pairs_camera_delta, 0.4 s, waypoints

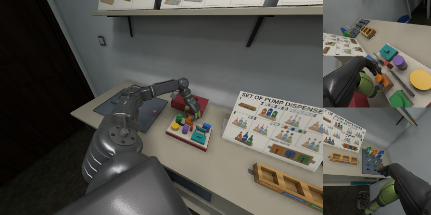R 442 227 -72, -1 76 65, 85 -34 41, 96, tips 15 -12 123, 21 106 124, 4 106 125, -13 107 122, -28 104 102. L 184 65 691, 0 76 65, -74 -44 51, 31, tips 15 -24 124, 24 -70 126, 6 -70 125, -10 -41 65, -21 -39 58. Base. Head 58 40. Camera 590, 0 -76 -65

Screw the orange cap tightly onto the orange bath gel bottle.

R: position x=-1 y=+0 z=+0 rotation rx=+0.0 ry=+0.1 rz=-0.1 thumb thumb_x=+0 thumb_y=+0 thumb_z=+0 index index_x=+0 index_y=+0 index_z=+0 ring ring_x=+0 ring_y=+0 ring_z=+0 | L: position x=-2 y=-1 z=+0 rotation rx=-0.2 ry=-31.1 rz=-27.0 grip=+1 thumb thumb_x=+0 thumb_y=+0 thumb_z=+1 index index_x=+0 index_y=+0 index_z=+0 middle middle_x=+0 middle_y=+0 middle_z=+0 ring ring_x=+0 ring_y=+0 ring_z=+1 little little_x=+0 little_y=+0 little_z=+1 | base forward=+0 left=+0 turn_left=+0.0
